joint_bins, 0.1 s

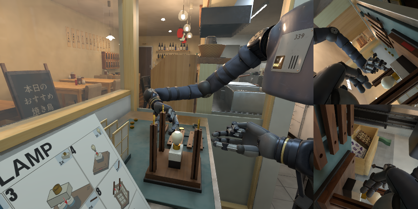R joints 38 32 -42 72 114 -96 -164, 478 -102 115, 16 85 -50, -98 21 3, 36, tips 15 21 125, 23 72 126, 6 73 126, -10 40 66, -22 39 59. L joints 46 62 -121 136 -85 -50 24, 328 93 174, 98 -20 -4, 20 98 7, 36, tips 15 -22 125, 24 -72 126, 6 -72 125, -10 -40 66, -21 -39 60. Torso joints 765. Base. Camera 482 520 380, 4 -97 -24, -100 -5 2

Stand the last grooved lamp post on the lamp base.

126 133 130 134 129 132 142 97 128 128 128 128 128 128 128 128 128 128 128 128 128 128 128 128 128 128 128 128 128 128 95 128 128 128 128 128 128 128 128 128 128 128 128 128 128 128 128 128 128 128
